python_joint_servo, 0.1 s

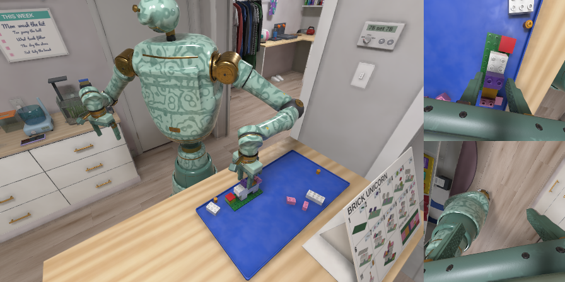R joints -8 48 5 145 161 165 145, 241 -336 148, -3 0 -100, 0 -100 0, 110. L joints -7 61 -2 126 97 -115 33, 304 369 104, 1 -1 -100, -61 -79 0, 41. Torso joints 374. Base. Camera 826 426 686, -76 -27 -60, -32 95 -3
right.servo_j([-0.138, 0.830, 0.091, 2.530, 2.809, 2.879, 2.527])
right.gripper.move(0.110)
left.servo_j([-0.117, 1.062, -0.041, 2.195, 1.689, -2.005, 0.568])
left.gripper.move(0.041)
torso.move(0.374)
base.move(0.000, 0.000, 0.000)

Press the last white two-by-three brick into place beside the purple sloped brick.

left.servo_j([-0.113, 1.067, -0.040, 2.195, 1.695, -2.006, 0.570])
